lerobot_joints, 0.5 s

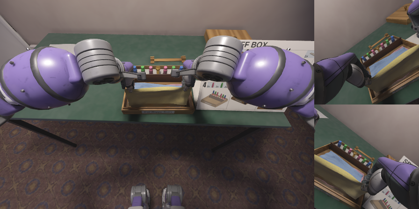R joints 83 44 -64 130 36 -96 71, 464 -108 942, 1 0 -100, 100 0 1, 0, tips 16 32 124, 21 45 124, 8 47 125, -13 47 122. L joints 85 44 -67 132 36 -96 74, 455 99 941, 0 0 -100, -100 0 0, 0, tips 15 -37 125, 21 -49 125, 4 -51 126, -13 -47 122. Torso joints 427. Base. Head 0 58. Camera 157 0 1295, 53 0 -85, 0 -100 0
{"right_j1.pos": 82.7, "right_j2.pos": 44.0, "right_j3.pos": -64.1, "right_j4.pos": 130.3, "right_j5.pos": 35.6, "right_j6.pos": -95.9, "right_j7.pos": 71.5, "right_grip.pos": 0, "right_thumb_x.pos": 16.0, "right_thumb_y.pos": 32.0, "right_thumb_z.pos": 124.2, "right_index_x.pos": 21.2, "right_index_y.pos": 45.2, "right_index_z.pos": 123.9, "right_middle_x.pos": 7.6, "right_middle_y.pos": 47.0, "right_middle_z.pos": 125.1, "right_ring_x.pos": -12.7, "right_ring_y.pos": 46.9, "right_ring_z.pos": 121.6, "left_j1.pos": 84.7, "left_j2.pos": 43.6, "left_j3.pos": -67.2, "left_j4.pos": 131.6, "left_j5.pos": 35.9, "left_j6.pos": -96.1, "left_j7.pos": 74.4, "left_grip.pos": 0, "left_thumb_x.pos": 14.5, "left_thumb_y.pos": -36.9, "left_thumb_z.pos": 125.0, "left_index_x.pos": 21.0, "left_index_y.pos": -49.4, "left_index_z.pos": 125.3, "left_middle_x.pos": 4.1, "left_middle_y.pos": -50.7, "left_middle_z.pos": 125.6, "left_ring_x.pos": -12.8, "left_ring_y.pos": -47.3, "left_ring_z.pos": 122.0, "t1.pos": 427.5, "forward.pos": 0.0, "left.pos": 0.0, "turn_left.pos": 0.0, "pan.pos": -0.1, "tilt.pos": 58.0}

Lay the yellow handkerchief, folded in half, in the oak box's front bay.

{"right_j1.pos": 81.1, "right_j2.pos": 43.8, "right_j3.pos": -65.1, "right_j4.pos": 127.7, "right_j5.pos": 33.3, "right_j6.pos": -92.9, "right_j7.pos": 70.6, "right_grip.pos": 0, "right_thumb_x.pos": 18.2, "right_thumb_y.pos": 60.2, "right_thumb_z.pos": 112.9, "right_index_x.pos": 18.5, "right_index_y.pos": 30.4, "right_index_z.pos": 116.8, "right_middle_x.pos": 5.2, "right_middle_y.pos": 38.9, "right_middle_z.pos": 120.8, "right_ring_x.pos": -12.6, "right_ring_y.pos": 47.3, "right_ring_z.pos": 121.9, "left_j1.pos": 84.0, "left_j2.pos": 43.8, "left_j3.pos": -69.8, "left_j4.pos": 129.2, "left_j5.pos": 33.7, "left_j6.pos": -92.7, "left_j7.pos": 74.5, "left_grip.pos": 1, "left_thumb_x.pos": 18.1, "left_thumb_y.pos": -68.7, "left_thumb_z.pos": 110.5, "left_index_x.pos": 19.1, "left_index_y.pos": -32.0, "left_index_z.pos": 117.4, "left_middle_x.pos": 4.8, "left_middle_y.pos": -41.5, "left_middle_z.pos": 120.8, "left_ring_x.pos": -12.7, "left_ring_y.pos": -47.2, "left_ring_z.pos": 121.8, "t1.pos": 426.7, "forward.pos": 0.0, "left.pos": 0.1, "turn_left.pos": 0.0, "pan.pos": 0.0, "tilt.pos": 58.0}
